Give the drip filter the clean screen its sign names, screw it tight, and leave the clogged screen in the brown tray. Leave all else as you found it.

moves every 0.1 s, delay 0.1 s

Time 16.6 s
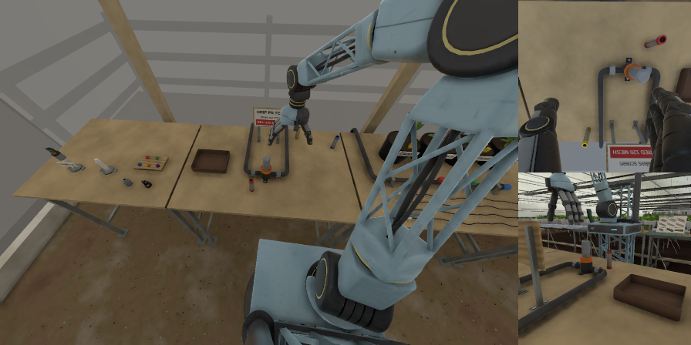C554 R535635398500600499401500514152t500408676i530590678m500590678r470590678e562505303

hold
R494503497t500503500i500497500m500497500r500497500
R485508494500499500500t500507500i500493500m500493500r500493500
R472513489t500510500i500490500m500490500r500490500
R462517485500498500500t500511500i500489500m500489500r500489500
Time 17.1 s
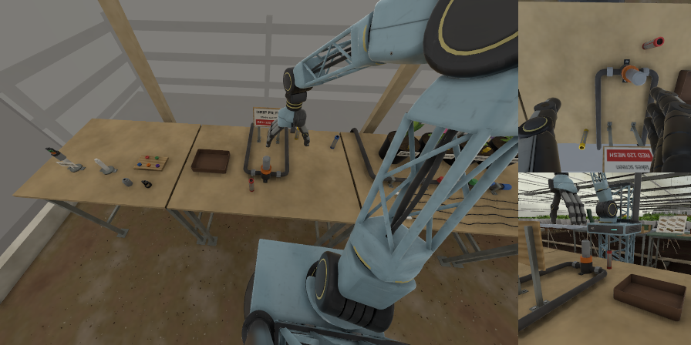C554 R529638395500600499401501514145t500414677i530583679m500583679r470583679e560505304

R457520483500497500500t500509499i500490499m500490499r500490499
R456520483t500508499i500490499m500490499r500490499
R463517486500498501500t500506500i500490500m500490500r500490500
R473512489t500506500i500489500m500489500r500489500
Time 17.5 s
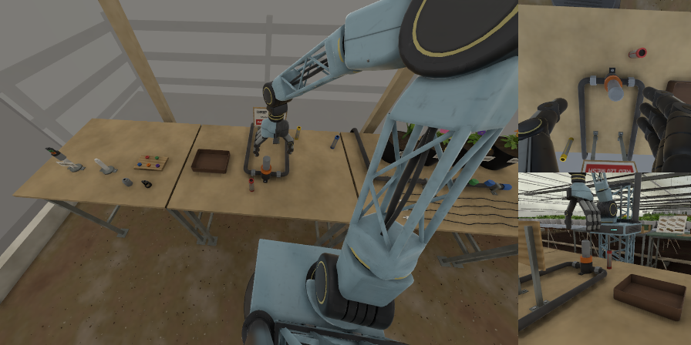C554 R512646389501600499401501510122t500424676i530570678m500570678r470570678e555507308

R486507494t500507500i500488500m500488500r500488500
R495502497t500508500i500488500m500488500r500488500
R499500499t500509499i500489500m500489500r500489500
Rt500509499i500495500m500495500r500495500
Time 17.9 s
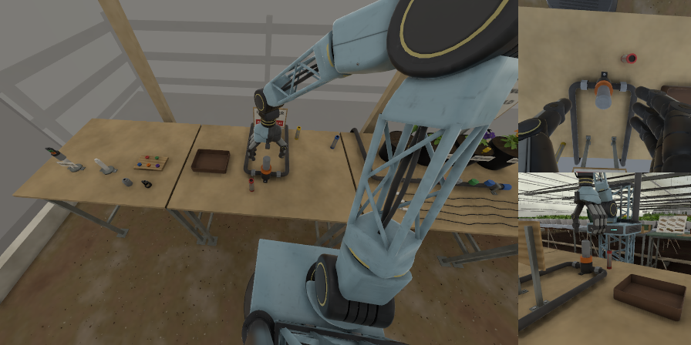C554 R508648387500600499400500510101t500432676i530556678m500556678r470556678e553507309

Rt500509500i500495500m500495500r500495500
Rt500510500
Rt500500501i500499500m500499500r500499500
Rt500508500i500494500m500494500r500494500
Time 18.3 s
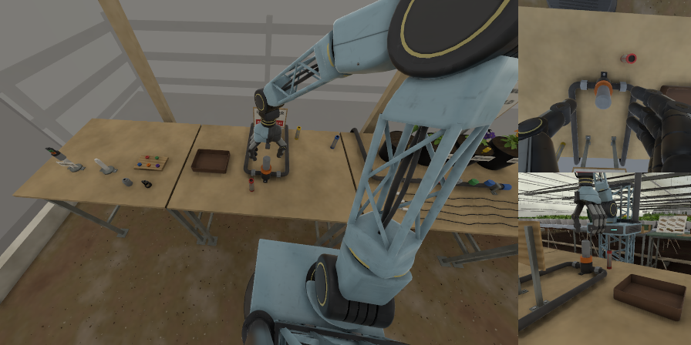C554 R508648387500600499400500510088t500441676i530552678m500552678r470552678e554507309

R500501501500510500500t500501500i500499500m500499500r500499500
R501504502500526500500t500505499
R501506503500538500500t500503500
R501507504500544499500t500508500i500496500m500496500r500496500
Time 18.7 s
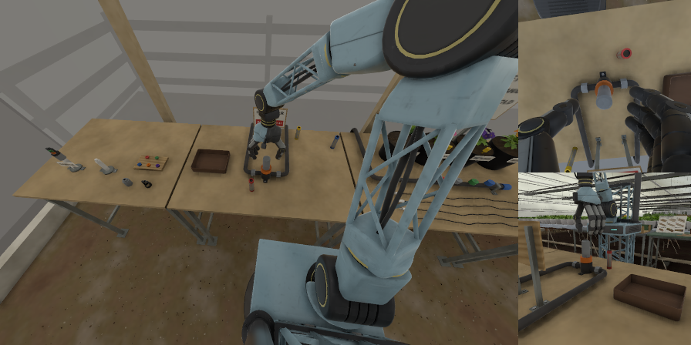C554 R508649388500600499409500541083t500444676i530551678m500551678r470551678e551507309

R501507504500547499500t500502500i500501500m500501500r500501500
R501508504500548500500
R502508504500547500500
R502508504500547500500
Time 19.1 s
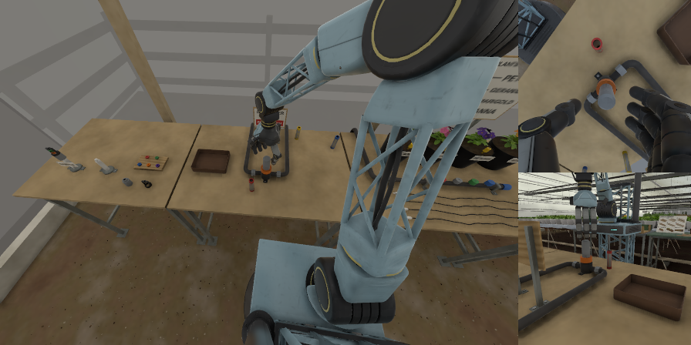C554 R509652390500600499456501590081t500447676i530551678m500551678r470551678e545508310

R501508503500547500500
R500509502500547500500
R501511502500547500500
R500512501501547500500
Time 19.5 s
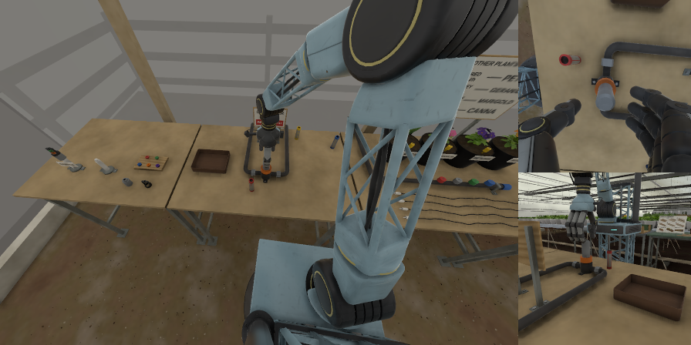C554 R509656391500600498523501597081t500447676i530551678m500551678r470551678e540509312

R500513500501547499500
R500512500500547500500
R500513500500547500500
R501514500500547500500
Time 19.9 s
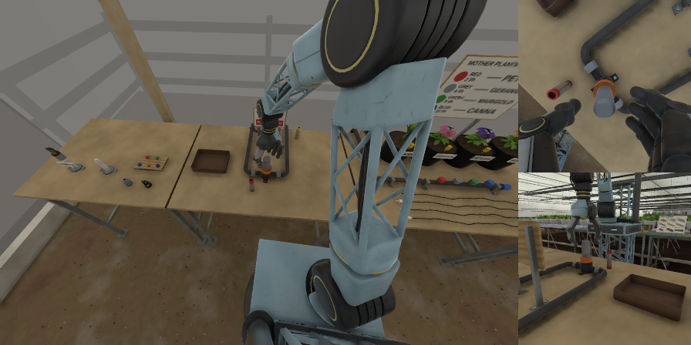C554 R509662391500600499580501560081t500447676i530551678m500551678r470551678e533511313

R500514499500548499500
R500514500500549500500
R500515499500550500500
R500515499500550500500
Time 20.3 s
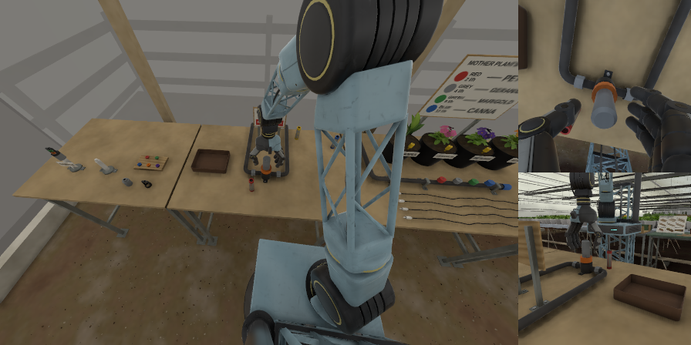C554 R509668391500600499600500493081t500447676i530551678m500551678r470551678e525514315

R500515500500550499500
R500514500500551499500
R500515500500552499500
R500515500501552499500e478510503
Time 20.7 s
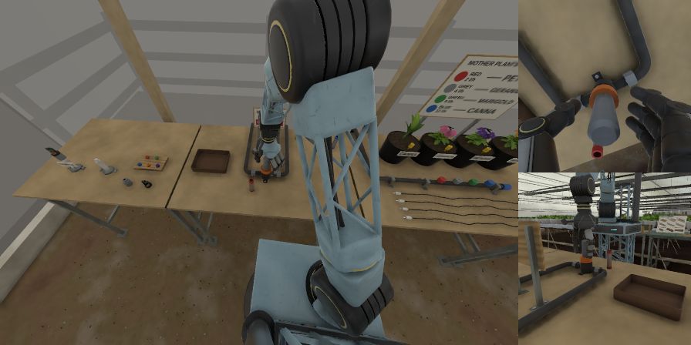C554 R509674391500600499568499427081t500447676i530551678m500551678r470551678e514517316

R500515500500550499500e478510503
R501513500500547500500e475511501
R500511499500539500500e469513498
R500508499500527500500e470512496
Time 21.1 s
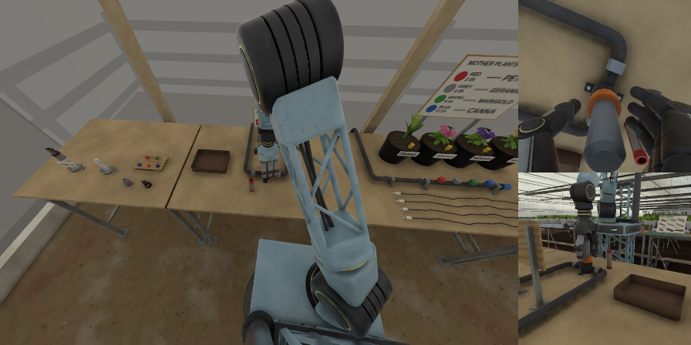C554 R509679391500600499507499400081t500447676i530551678m500551678r470551678e504522317

R500504500500513500500
hold
hold
hold
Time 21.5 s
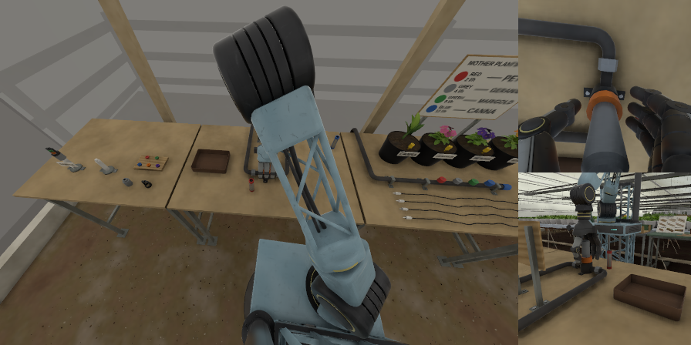C554 R509681391500600499495499400081t500447676i530551678m500551678r470551678e499524317

Rt500502500i500497500m500497500r500497500
Rt500506500i500494500m500494500r500494500
Rt500509500i500491500m500491500r500491500
Rt500512500i500489500m500489500r500489500
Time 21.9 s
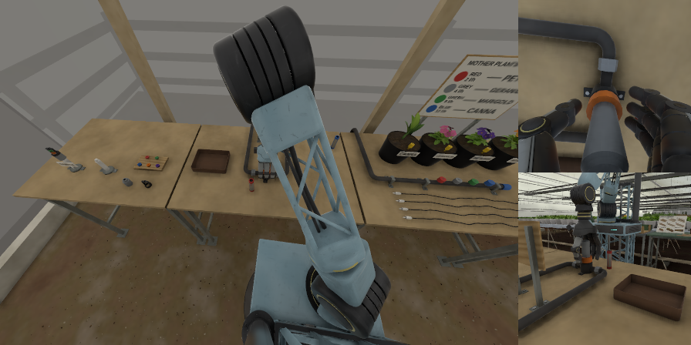C554 R509681391500600499495499400073t500451676i530547678m500547678r470547678e499524316

Rt500512500i500488500m500488500r500488500
Rt500512500i500488500m500488500r500488500
Rt500512500i500488500m500488500r500488500
Rt500502500i500497500m500499500r500497500
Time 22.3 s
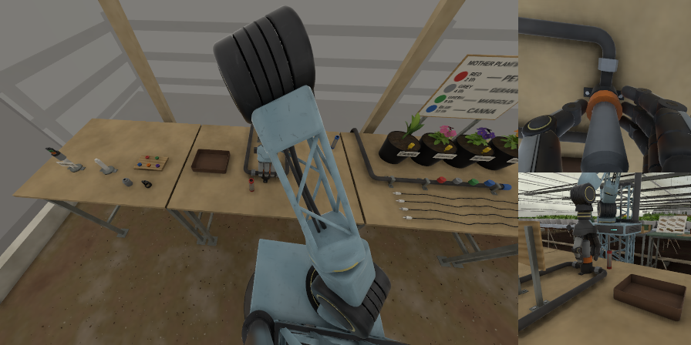C554 R509681391500600499496499400053t500460676i530533678m500537679r470533678e500524316

Rt500512497i500498499m500493498r500498499
Rt500522493i500494498m500487497r500494498
R500501499500497500500t500529490i500490497m500484496r500490497
R500500499500487500500t500527491m500483496e494502497
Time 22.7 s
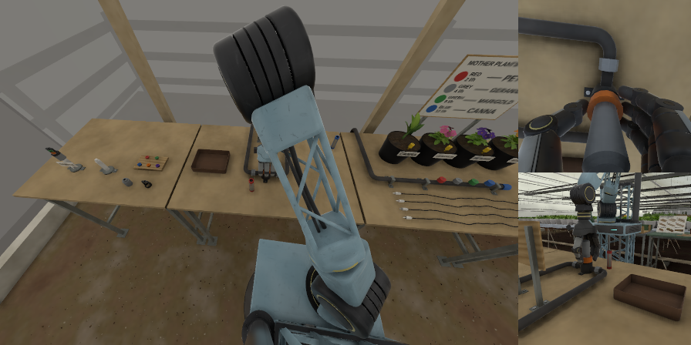C554 R509681391500600499497499400051t500463676i530527676m500538678r470527676e500524317

R499499499500475500500t500529491i500492498m500479495r500491498
R498499499501461500500i500494499m500477495
R500499499501451500500
R500499498500447500500r500493498
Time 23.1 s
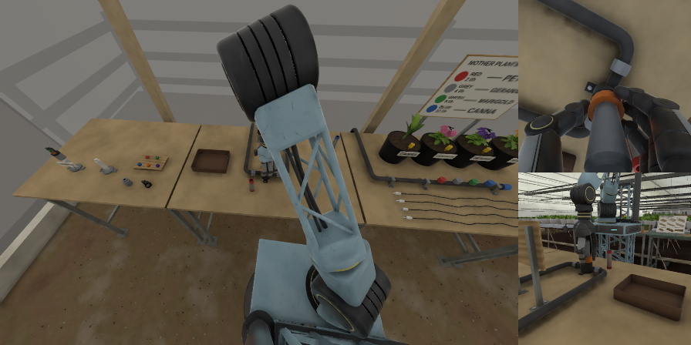C554 R508680392500600499545499411050t500464675i530523676m500538678r470525676e503523317

R499499498500446500500
R500499498500446501500
R500499498500447501500
R500499498500447501500
